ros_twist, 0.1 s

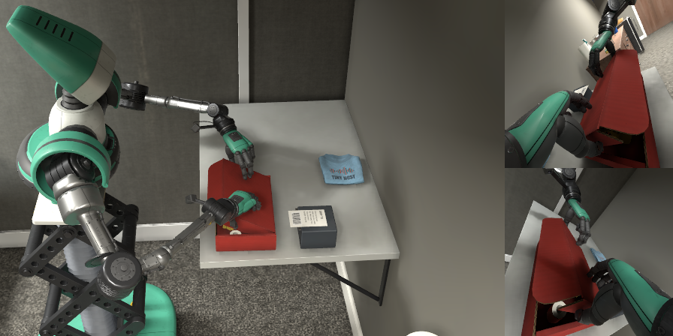R 478 -82 112, 18 28 -94, 53 78 34, 65, tips 14 7 124, 20 89 125, 4 85 125, -12 82 122, -28 83 109. L 494 126 114, 16 -31 -94, -44 83 -35, 66, tips 15 -6 124, 24 -87 126, 6 -88 126, -10 -40 66, -21 -39 60. Base. Camera 376 -1496 1381, 8 79 -61, 100 -10 0

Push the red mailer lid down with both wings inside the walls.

right_twist: {linear: {x: -0.002, y: -0.020, z: 0.000}, angular: {x: 0.00, y: 0.00, z: 0.00}}
right_gripper: {position: 0.049}
right_thumb: {thumb_x: -0.008, thumb_y: -0.010, thumb_z: 0.000}
right_index: {index_x: -0.001, index_y: 0.010, index_z: -0.003}
right_middle: {middle_x: 0.000, middle_y: 0.000, middle_z: 0.000}
right_ring: {ring_x: 0.000, ring_y: 0.000, ring_z: 0.000}
right_little: {little_x: 0.000, little_y: 0.000, little_z: 0.000}
left_twist: {linear: {x: 0.002, y: 0.020, z: -0.010}, angular: {x: 0.00, y: 0.00, z: 0.00}}
left_gripper: {position: 0.063}
left_thumb: {thumb_x: 0.000, thumb_y: 0.000, thumb_z: 0.000}
left_index: {index_x: 0.000, index_y: 0.000, index_z: 0.000}
left_middle: {middle_x: 0.000, middle_y: 0.000, middle_z: 0.000}
left_ring: {ring_x: 0.000, ring_y: 0.000, ring_z: 0.000}
left_little: {little_x: 0.000, little_y: 0.000, little_z: 0.000}
cmd_vel: {linear: {x: 0.000, y: 0.000}, angular: {z: 0.00}}
